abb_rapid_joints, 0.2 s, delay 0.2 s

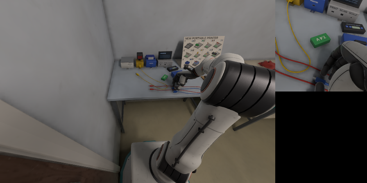R joints 35 12 104 16 64 -59, 553 -183 18, -18 34 -92, 98 -5 -21, 7, tips 24 46 154, 25 88 156, 9 62 103, -14 57 92, -30 56 83. Torso joints 346. Base. Camera 21 151 562, 68 -4 -73, -5 -100 0
MoveAbsJ [35.0,11.6,104.3,16.4,64.2,-59.0], vmax, fine, tool0;
g_MoveTo 7.2;
Set_thumb [24.4,46.0,153.5];
Set_index [25.0,87.5,155.8];
Set_middle [9.2,61.5,103.1];
Set_ring [-13.9,57.2,91.7];
Set_little [-30.4,56.0,83.2];
Set_torso [346.0];
Set_base [0.0,0.0,0.0];

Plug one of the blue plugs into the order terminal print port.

MoveAbsJ [35.0,12.3,105.5,17.9,62.3,-59.7], vmax, fine, tool0;
g_MoveTo 9.9;
Set_thumb [24.2,44.5,155.1];
Set_index [25.0,89.5,156.8];
Set_middle [9.2,61.8,105.7];
Set_ring [-14.2,56.9,94.1];
Set_little [-30.3,55.7,85.2];
Set_base [-0.2,0.0,0.0];
